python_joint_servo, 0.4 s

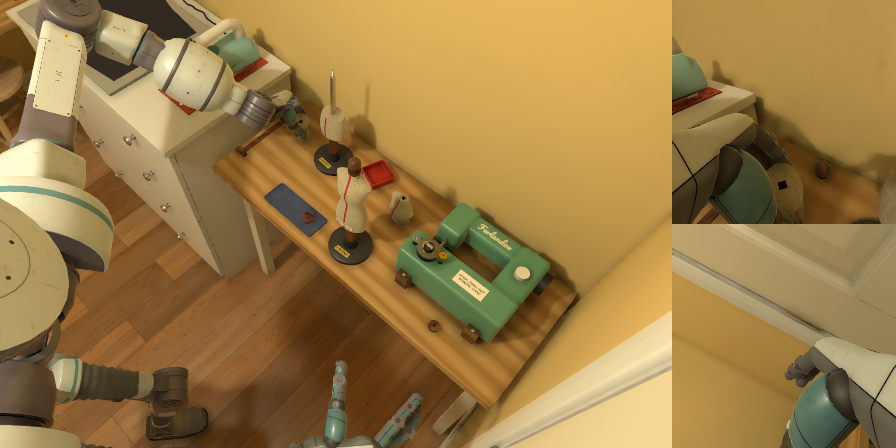R joints 27 17 -9 136 19 -31 95, 641 -81 1022, 50 86 12, 86 -50 1, 119, tips 21 -14 152, 30 130 154, 6 130 155. L joints 53 101 -56 111 -145 57 -34, 548 754 819, 44 1 -90, 4 -100 1, 51, tips 21 -21 153, 34 -93 155, 9 -92 154. Torso joints 394. Base. Camera 544 -291 1930, 6 52 -85, 99 -10 0
right.servo_j([0.463, 0.295, -0.157, 2.368, 0.333, -0.548, 1.653])
right.gripper.move(0.119)
right.move_thumb(0.021, -0.014, 0.152)
right.move_index(0.030, 0.130, 0.154)
right.move_middle(0.006, 0.130, 0.155)
left.servo_j([0.934, 1.763, -0.986, 1.933, -2.532, 0.992, -0.590])
left.gripper.move(0.051)
left.move_thumb(0.021, -0.021, 0.153)
left.move_index(0.034, -0.093, 0.155)
left.move_middle(0.009, -0.092, 0.154)
torso.move(0.394)
base.move(0.000, 0.000, 0.000)

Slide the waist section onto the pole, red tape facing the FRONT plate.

left.servo_j([0.926, 1.828, -1.009, 1.987, -2.566, 0.886, -0.619])
left.gripper.move(0.036)
left.move_thumb(0.022, -0.037, 0.151)
left.move_index(0.033, -0.083, 0.153)
left.move_middle(0.009, -0.083, 0.152)
